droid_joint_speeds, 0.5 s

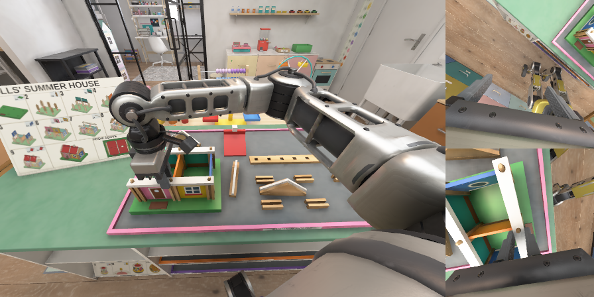R joints 90 16 -87 100 -90 94 17, 391 -2 117, 0 -1 -100, -92 39 0, 21. L joints 20 115 18 125 -47 104 -140, 243 322 318, 0 0 -100, 0 -100 0, 110. Torso joints 358. Base. Head -25 42. Camera 116 -36 438, 67 -31 -67, -42 -91 0

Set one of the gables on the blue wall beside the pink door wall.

[0.01, 0.00, 0.01, 0.00, 0.01, 0.01, 0.00, 0.67, 0.00, 0.00, 0.00, 0.00, 0.00, 0.00, 0.00, 0.00, 0.000, 0.000, 0.000, 0.000, 0.00, 0.00]
